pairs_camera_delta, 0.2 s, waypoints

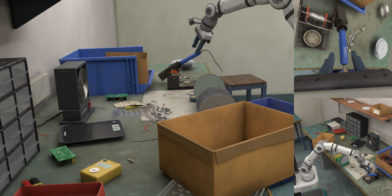R 254 -257 1804, -30 71 64, -21 -70 68, 42. Camera 1201, -5 -96 -27

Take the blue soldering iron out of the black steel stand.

position x=-9 y=+18 z=+16
